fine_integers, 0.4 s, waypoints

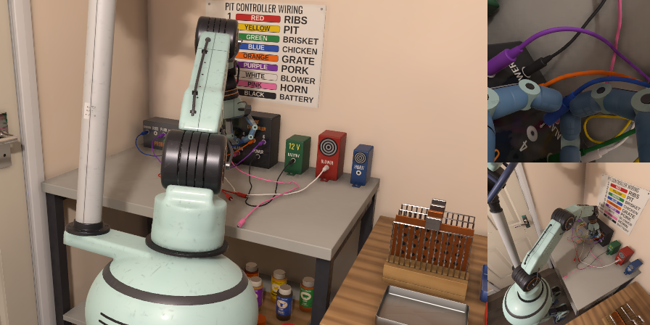R 575 184 87, 7 -25 -97, -47 84 -25, 7, tips 0 -15 132, 7 5 130, -8 6 132. Base. Camera -882 -491 529, 87 39 -30, 42 -90 4
57529,18446,8650,-7695,30095,-4117,674,0,-1495,13198,748,549,13041,-770,621,13179,0,0,0

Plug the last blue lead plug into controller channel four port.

58224,18811,8785,-7716,30194,-3592,0,0,-544,12550,695,-141,12739,-738,-247,12850,3,-18,0
